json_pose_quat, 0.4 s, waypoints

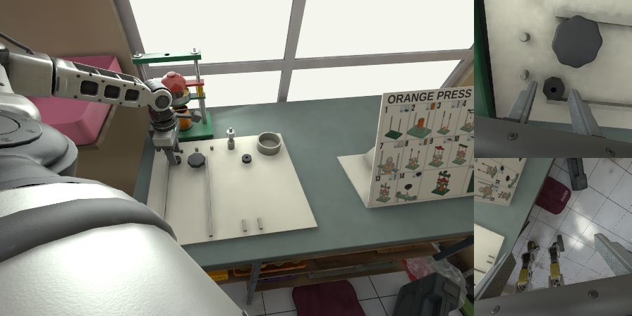R 505 -211 407, 0 0 -100, 0 -100 0, 110. L 319 500 42, 0 0 -100, -74 -67 0, 44. Base. Head 41 48. Camera 99 52 540, 50 44 -74, 66 -75 0
{"right": {"position": [0.505, -0.211, 0.407], "rotation": [0.001, -1.000, 0.000, -0.001], "gripper": 0.110}, "left": {"position": [0.319, 0.500, 0.042], "rotation": [0.000, -0.915, 0.404, -0.001], "gripper": 0.044}, "base": [0.000, 0.000, 0.000], "head": [0.722, 0.837]}

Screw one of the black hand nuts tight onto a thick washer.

{"left": {"position": [0.319, 0.500, 0.023], "rotation": [0.001, -0.915, 0.404, -0.001]}, "base": [0.000, 0.000, -0.001]}
